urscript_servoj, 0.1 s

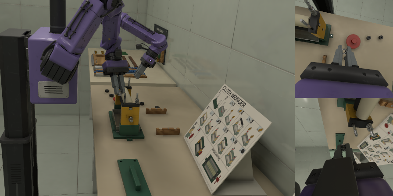R joints 152 9 61 131 -23 -94 10, 294 -103 225, 17 -49 -85, 95 32 0, 15. L joints 132 42 33 93 -6 -115 64, 435 300 186, -51 0 -86, 0 100 0, 15. Torso joints 756. Base. Camera 146 -1285 605, 21 92 -32, 98 -19 8
servoj([2.6602, 0.1615, 1.0684, 2.2878, -0.3941, -1.6474, 0.1712]) # right
rq_move(215) # right
servoj([2.3026, 0.7305, 0.5778, 1.6147, -0.1006, -2.0122, 1.1178]) # left
rq_move(215) # left
set_torso([0.756])
set_base([0.000, 0.000, 0.0000])

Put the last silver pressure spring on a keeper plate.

servoj([2.6069, 0.1195, 1.1171, 2.1856, -0.4541, -1.6882, 0.0588]) # right
rq_move(255) # right
servoj([2.4156, 0.6709, 0.5982, 1.7400, 0.0188, -2.0047, 1.2334]) # left
rq_move(254) # left
set_base([0.000, 0.000, -0.0001])
